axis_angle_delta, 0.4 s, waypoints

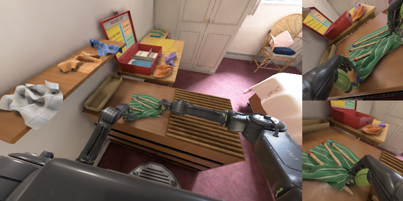R 512 43 720, -7 40 -91, 98 19 1, 0, tips 15 38 125, 21 51 126, 4 48 126, -12 47 122, -28 49 109. L 410 246 741, 7 1 -100, -98 -16 -7, 40, tips 15 -19 124, 21 -74 125, 4 -74 125, -13 -74 122, -28 -77 109. Base. Head 12 50. Camera 97 17 1315, 63 13 -77, 21 -98 0

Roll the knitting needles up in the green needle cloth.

right position: 0.0 0.0 0.0; thumb: 0.1 1.1 -0.4; index: -0.1 -0.7 -0.2; middle: 0.0 -0.3 -0.1; ring: 0.0 0.0 0.0; little: 0.0 0.0 0.0
left position: 2.4 -1.4 0.6; rotation: -0.14 0.00 -0.99 5.7; gripper: 3.5; thumb: 0.0 -0.2 0.0; index: 0.0 0.3 0.0; middle: 0.0 0.2 0.0; ring: 0.0 0.2 0.0; little: 0.0 0.2 0.0
base: 0.0 0.0 0.0
head: -0.1 0.0
